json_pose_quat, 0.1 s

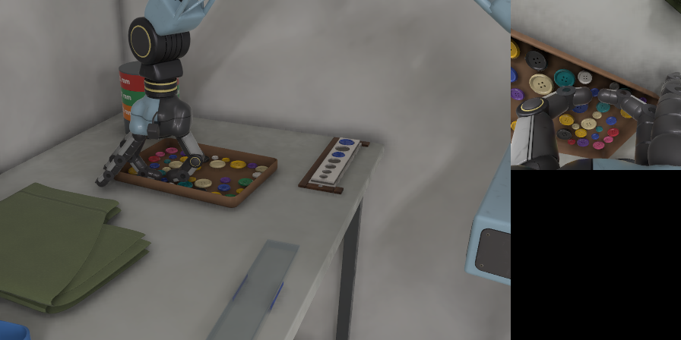R 764 82 8, 4 1 -100, 89 46 4, 7, tips 0 -18 158, 30 114 166, 0 13 160, -30 117 163. Base. Camera 108 836 479, 46 -78 -42, -86 -51 0
{"arm": {"position": [0.764, 0.082, 0.008], "rotation": [0.015, 0.520, 0.854, 0.014], "gripper": 0.007, "thumb": [0.000, -0.018, 0.158], "index": [0.030, 0.114, 0.166], "middle": [0.000, 0.013, 0.160], "ring": [-0.030, 0.117, 0.163]}, "base": [0.000, 0.000, 0.000]}

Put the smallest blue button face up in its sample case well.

{"arm": {"position": [0.764, 0.082, 0.012], "gripper": 0.005, "thumb": [0.000, -0.017, 0.157], "index": [0.030, 0.120, 0.161], "middle": [0.000, 0.011, 0.160], "ring": [-0.030, 0.116, 0.164]}}
